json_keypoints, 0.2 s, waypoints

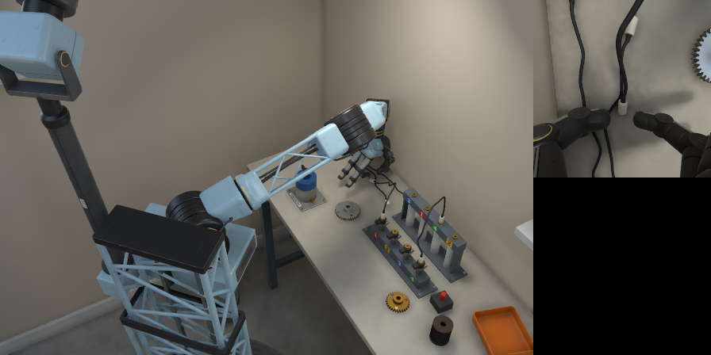R 777 -344 40, -18 -6 -98, -69 72 8, 28, tips 0 -27 157, 30 125 157, 0 24 160, -30 125 157. Base. Camera -742 -605 1523, 65 31 -70, 36 -93 -7
{"arm": {"points": [798.2, -337.2, 157.4, 793.2, -361.4, 37.6, 760.3, -327.0, 41.5], "thumb": [0.0, -26.7, 157.5], "index": [30.3, 124.5, 157.0], "middle": [0.0, 24.3, 160.0], "ring": [-30.3, 124.7, 157.1]}, "base": [0.0, 0.0, 0.000]}

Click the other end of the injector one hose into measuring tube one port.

{"arm": {"points": [787.6, -342.3, 125.5, 782.6, -365.4, 5.5, 749.9, -331.2, 9.7], "thumb": [0.0, -26.6, 157.5], "index": [30.3, 123.9, 157.8], "middle": [0.0, 24.1, 159.4], "ring": [-30.3, 124.6, 157.2]}, "base": [0.3, 0.0, 0.000]}
